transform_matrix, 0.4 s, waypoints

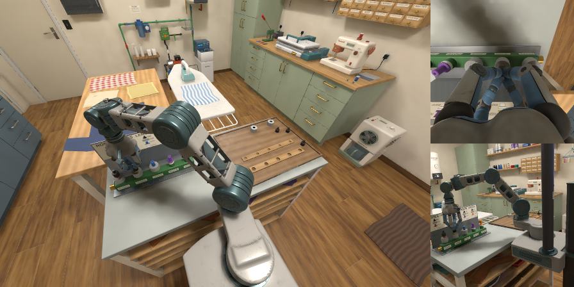R 540 301 142, 0 0 -100, 70 71 0, 6, tips 0 -13 157, 13 0 157, 0 13 157, -12 0 157. Base. Head -23 46. Camera 15 132 703, 64 -27 -72, -39 -92 0
matrix: -0.713 0.701 -0.005 0.540 0.701 0.713 -0.001 0.301 0.003 -0.004 -1.000 0.142; gripper: 0.006; thumb: 0.000 -0.013 0.157; index: 0.013 0.000 0.157; middle: 0.000 0.013 0.157; ring: -0.012 0.000 0.157
base: 0.000 0.000 0.000
head: -0.400 0.799

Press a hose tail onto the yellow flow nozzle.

matrix: -0.719 0.695 -0.006 0.540 0.695 0.719 -0.003 0.302 0.003 -0.006 -1.000 0.146; gripper: 0.000; thumb: 0.000 -0.011 0.156; index: 0.009 0.000 0.155; middle: 0.000 0.010 0.155; ring: -0.008 0.000 0.155
